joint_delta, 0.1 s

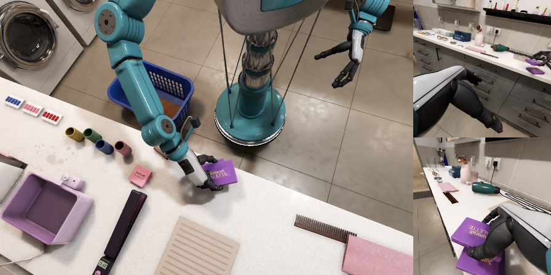R joints 13 55 -29 74 98 -27 -3, 470 -390 70, 11 55 -83, 98 -19 0, 43, tips 15 8 124, 15 87 125, 6 45 64. L joints -14 40 -34 115 37 -22 48, 290 86 79, -5 -77 -64, -100 3 4, 96, tips 15 12 123, 21 -106 124, 4 -106 125. Torso joints 476. Camera 631 -416 761, -38 6 -92, 37 92 -10

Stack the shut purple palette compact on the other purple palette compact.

R472505550471593444370485t501513499i501487500m500500500 L499500502503499498501500 T499
